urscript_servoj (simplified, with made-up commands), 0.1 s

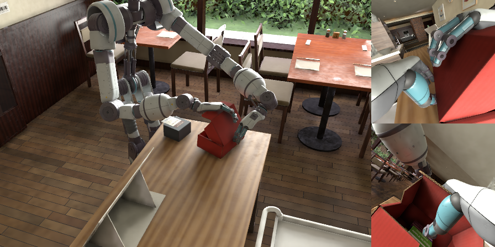R joints 23 14 -30 104 -5 -33 19, 726 21 130, 63 20 -75, 68 32 66, 92, tips 21 3 153, 30 116 154, 6 113 155. L joints 70 14 -56 35 107 -74 -69, 804 31 68, -25 -29 -92, -24 94 -23, 40, tips 19 -29 153, 28 -89 155, 5 -89 155. Torso joints 554. Base. Camera 1636 -1202 1111, -59 59 -54, 71 70 -1
right: servoj([0.4037, 0.2362, -0.5183, 1.8204, -0.0789, -0.5708, 0.3302])
right: rq_move(58)
right: set_thumb([0.021, 0.003, 0.153])
right: set_index([0.030, 0.116, 0.154])
right: set_middle([0.006, 0.113, 0.155])
left: servoj([1.2132, 0.2374, -0.9729, 0.6034, 1.8722, -1.2981, -1.2110])
left: rq_move(170)
left: set_thumb([0.019, -0.029, 0.153])
left: set_index([0.028, -0.089, 0.155])
left: set_middle([0.005, -0.089, 0.155])
set_torso([0.554])
set_base([0.000, 0.000, 0.0000])

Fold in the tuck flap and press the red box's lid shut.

right: servoj([0.4258, 0.2502, -0.5337, 1.8229, -0.0554, -0.6241, 0.3270])
right: rq_move(64)
right: set_thumb([0.021, 0.002, 0.153])
right: set_index([0.030, 0.110, 0.155])
right: set_middle([0.006, 0.114, 0.155])
left: servoj([1.2138, 0.2415, -0.9748, 0.6204, 1.8713, -1.3025, -1.2062])
left: rq_move(169)
left: set_thumb([0.025, -0.028, 0.154])
left: set_index([0.031, -0.088, 0.154])
set_torso([0.553])
set_base([0.000, 0.000, -0.0002])
